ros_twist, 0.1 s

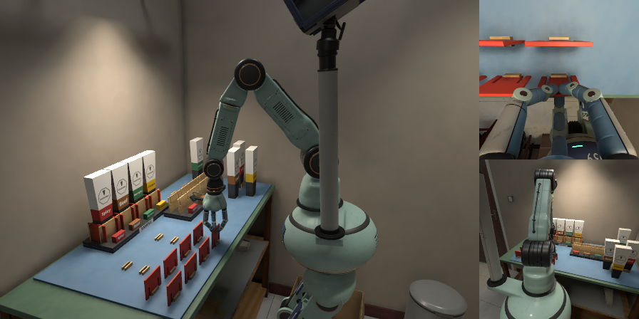R 341 98 79, 0 0 -100, -49 -87 1, 4, tips 0 -10 145, 8 3 145, -9 6 147. Base. Camera -100 1114 693, 31 -91 -29, -95 -32 1

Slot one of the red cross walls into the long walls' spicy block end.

twist: {linear: {x: -0.001, y: 0.000, z: 0.065}, angular: {x: 0.00, y: 0.00, z: 0.00}}
gripper: {position: 0.019}
thumb: {thumb_x: 0.000, thumb_y: 0.029, thumb_z: -0.020}
index: {index_x: -0.028, index_y: -0.010, index_z: -0.020}
middle: {middle_x: 0.034, middle_y: -0.023, middle_z: -0.044}
cmd_vel: {linear: {x: 0.000, y: 0.000}, angular: {z: 0.00}}
